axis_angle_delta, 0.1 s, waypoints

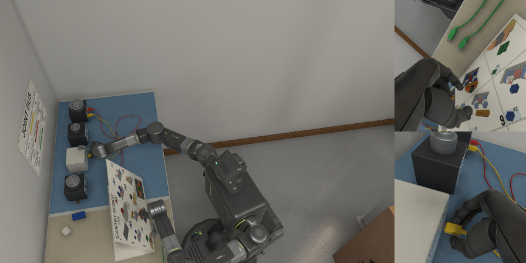R 547 -654 38, 39 -13 -91, -35 -94 -2, 19, tips 13 27 124, 24 60 126, 6 62 125, -10 43 56, -22 42 51. L 403 -132 152, 57 -55 -61, 70 -6 71, 18, tips 15 -24 124, 16 -70 125, 7 -43 74, -10 -40 66, -22 -39 59. Base. Camera 489 536 1652, -28 -54 -79, -90 43 3

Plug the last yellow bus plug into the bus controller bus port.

right position: -1.0 0.3 -0.2; rotation: 0.32 -0.66 -0.68 9.4; gripper: 2.0; thumb: 0.1 0.2 0.0; index: -0.1 0.3 -0.1; middle: 0.0 0.1 0.0; ring: 0.1 -0.1 0.0; little: 0.1 -0.1 0.0
left position: 0.0 0.0 0.0; gripper: 1.8; thumb: 0.1 0.0 0.0; index: 0.0 0.0 0.0; middle: 0.0 0.0 0.0; ring: 0.0 0.0 -0.1; little: 0.1 0.0 -0.1
base: 0.0 0.0 0.0
